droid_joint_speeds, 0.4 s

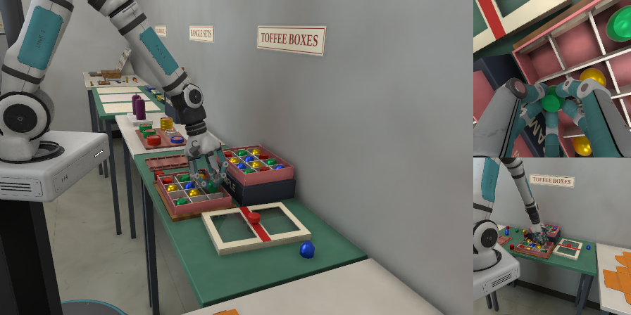R joints -25 16 129 -29 24 -77, 496 146 52, 29 -9 -95, -57 79 -25, 27, tips 0 -21 147, 21 -7 146, 12 18 147, -13 17 147, -21 -6 146. Torso joints 605. Base. Camera 631 -783 473, -6 94 -34, 100 8 3

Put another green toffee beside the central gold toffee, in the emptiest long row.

[0.00, 0.04, 0.00, -0.05, -0.03, 0.05, 0.92, 0.000, -0.018, 0.007, 0.018, -0.007, 0.009, 0.012, 0.019, 0.009, -0.013, 0.021, 0.011, -0.021, -0.005, 0.010, 0.000, 0.000, 0.000, 0.000]
